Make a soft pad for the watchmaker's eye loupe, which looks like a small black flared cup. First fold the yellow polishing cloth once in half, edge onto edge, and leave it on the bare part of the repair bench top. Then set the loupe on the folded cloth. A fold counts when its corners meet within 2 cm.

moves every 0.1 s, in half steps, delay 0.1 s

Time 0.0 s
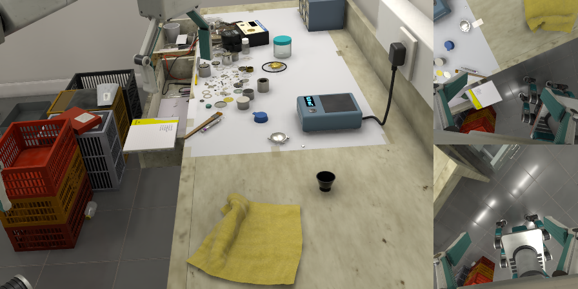C533 R412591350500600500439500421144e351526292 L476587447500600500439500421144e435547516

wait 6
L505510488500506500488
L508522474500510500461e515502486
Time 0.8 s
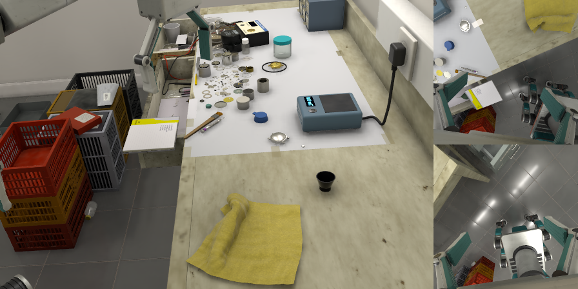C533 R412590350500600500439500421144e351526292 L476588447500600500439500421144e435547516

L516538456500518500500e524500474
L521552441500526500460e533500465
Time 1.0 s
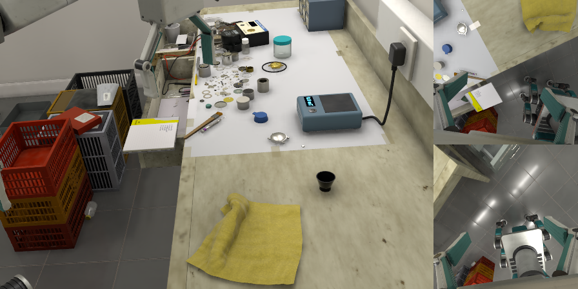C533 R412590350500600500439500421144e351526292 L477590444500600500436500423140e436547515

L527564427500532500460e537492453
L528572417499536498460
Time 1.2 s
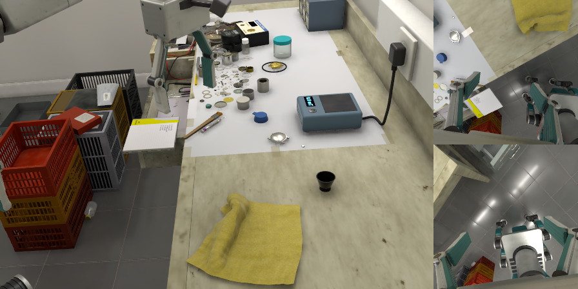C533 R412590350500600500439500421144e351526292 L479595439499600501430500429092e439547512

L529574411497538499460
L529574411497538499460
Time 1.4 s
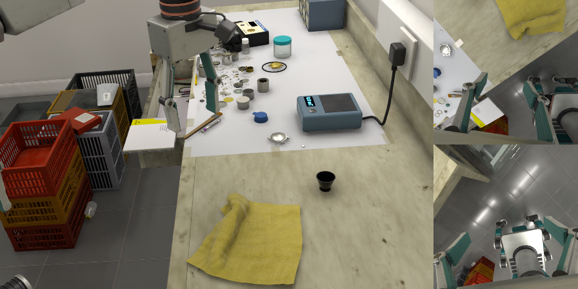C533 R412591350500600500439500421144e351526292 L482602431499600501422500437065e443546507

L531574415497536499460
L530574420498534497462
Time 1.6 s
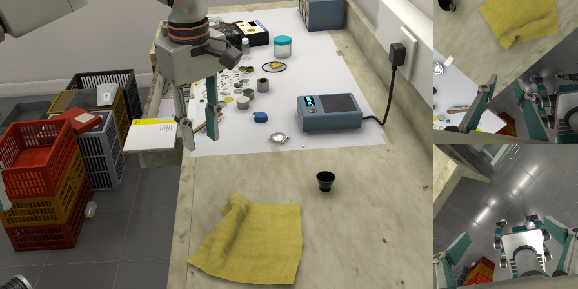C533 R412590350500600500439500421144e351526292 L485608423499600501415500447034e447545500

L525570435498528497500
L519564452496518498500
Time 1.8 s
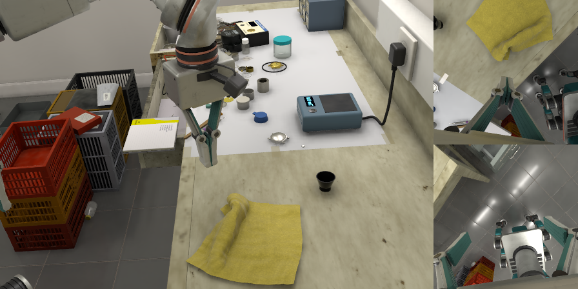C533 R412590350500600500439500421144e351526292 L487615416499600501410500456000e451546493

L512554470497510499500
L511542482
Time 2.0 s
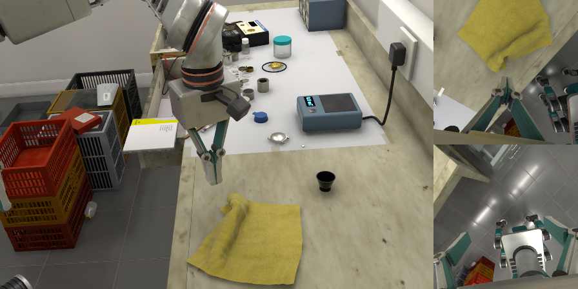C533 R412590350500600500439500421144e351526292 L489621412499600501408500461000e453548489

L507526492
hold
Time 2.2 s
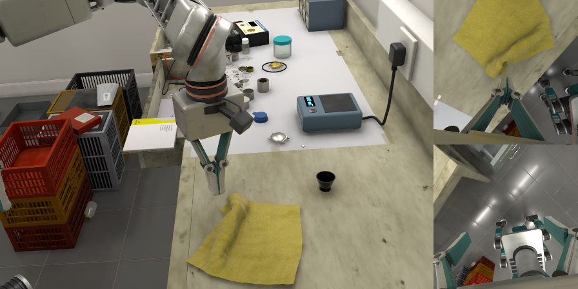C533 R412590350500600500439500421144e351526292 L490625411499600501407500462000e454550487

hold
hold
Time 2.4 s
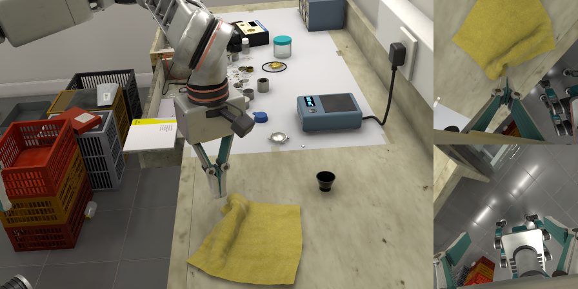C533 R412590350500600500439500421144e351526292 L490625410500600500408500462000e454550486

hold
L500502500
L500512500
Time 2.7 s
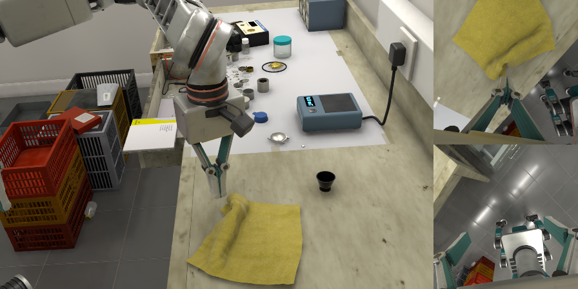C533 R412590350500600500439500421144e351526292 L490625411500600500408500462000e454550486

L500524500
L502532499
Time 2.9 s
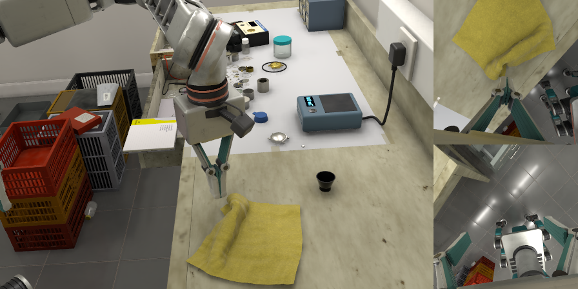C533 R412590350500600500439500421144e351526292 L490626411500600500408500462000e454550486

L503534501
L502528499
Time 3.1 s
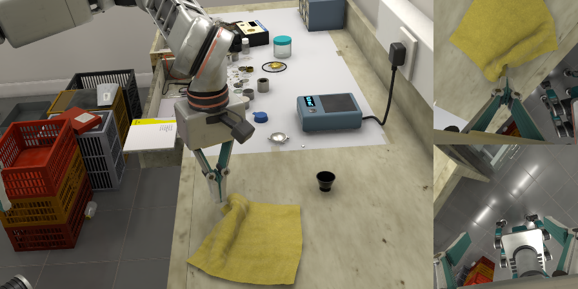C533 R412591350500600500439500421144e351526292 L490629410500600500408500462000e455552486

L500524500
L502516499
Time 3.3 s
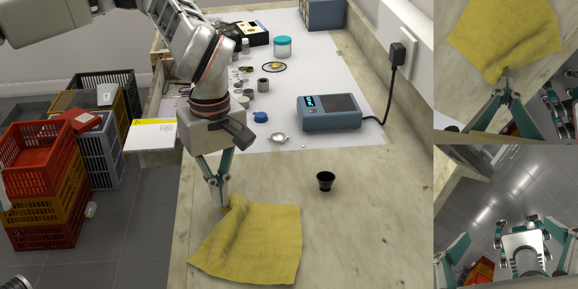C533 R412591350500600500439500421144e351526292 L490632411500600500408500462000e455553486

L500510500
L500506500
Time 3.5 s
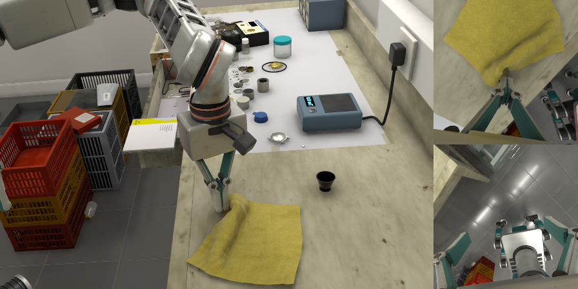C533 R412590350500600500439500421144e351526292 L490633411500600500408500462000e455553486

L500504500
L500504500
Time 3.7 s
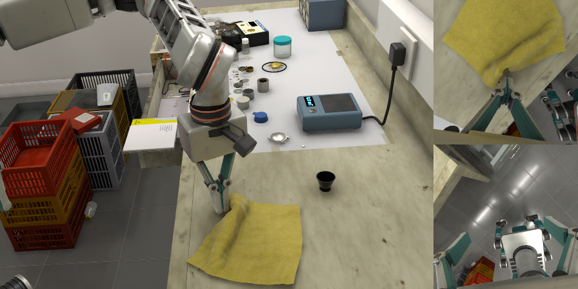C533 R412590350500600500439500421144e351526292 L490634410500600500408500462000e455554486

L500504500
L500504500
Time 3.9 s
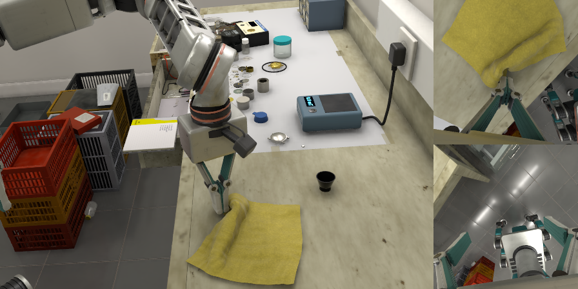C533 R412590350500600500439500421144e351526292 L490634411500600500408500462000e455554486

L498504501500502500500
L496506509500512500500
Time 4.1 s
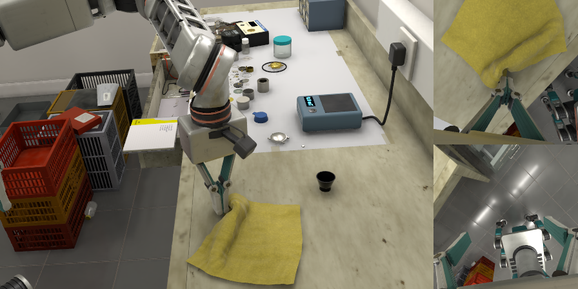C533 R412590350500600500439500421144e351526292 L490635410500600500408500462000e455554486

L491506517500526500500
L489504525500536500500
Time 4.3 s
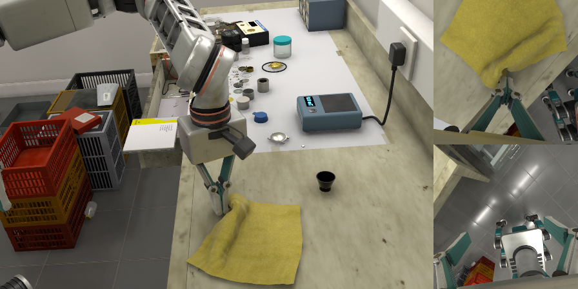C533 R412590350500600500439500421144e351526292 L490635411500600500407500464000e455554486

L487504526500538500500
L487506526500538500500
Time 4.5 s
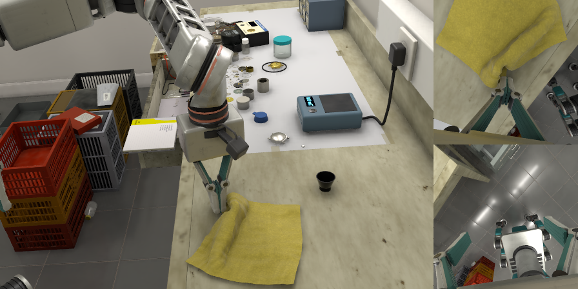C533 R412590350500600500439500421144e351526292 L489635413500600500403500474000e454555488

L487506526500538500500
L487504529500540500500
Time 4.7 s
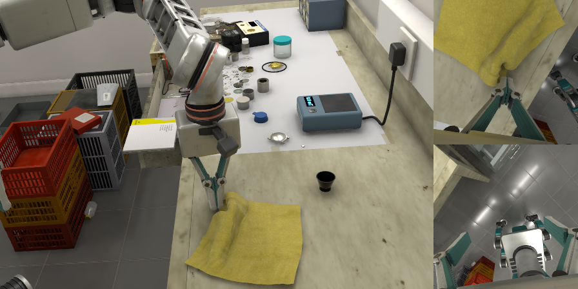C533 R412590350500600500439500421144e351526292 L488635415500600500401500486000e453556491

L487504529500538500500
L487504529503538501500
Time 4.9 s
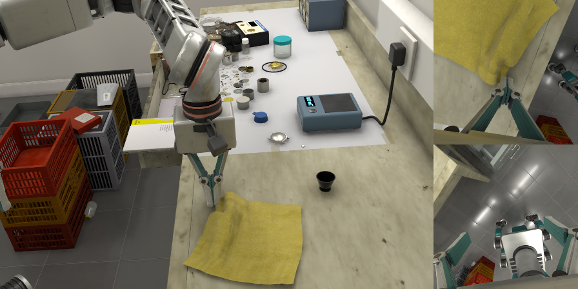C533 R412591350500600500439500421144e351526292 L487635417500600499400500498000e452557494

L487504526503536501500
L491504517501526502500
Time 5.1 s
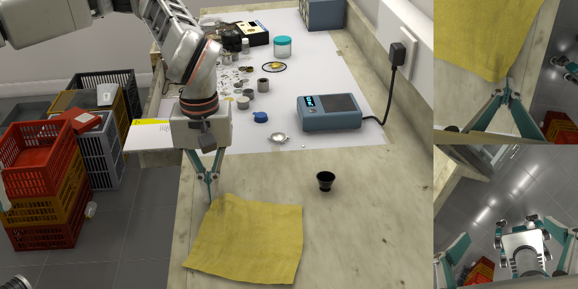C533 R412591350500600500439500421144e351526292 L486635420501600499401501510000e451558496

hold
hold
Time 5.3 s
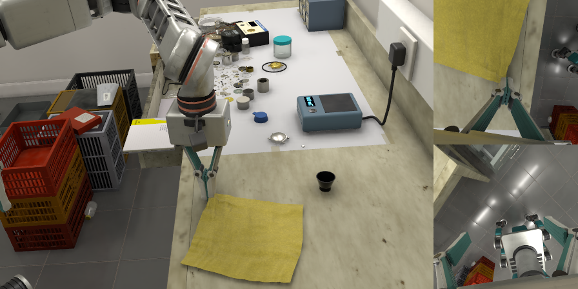C533 R412591350500600500439500421144e351526292 L485635422500600500402500520000e450558498

hold
L498492501
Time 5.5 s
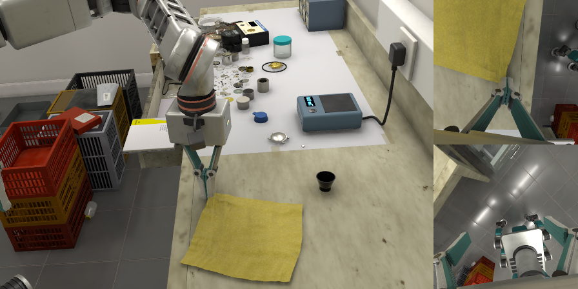C533 R412591350500600500439500421144e351526292 L485635422500600499402500522000e450558498

L499476498502502499510
L498460485502504499507
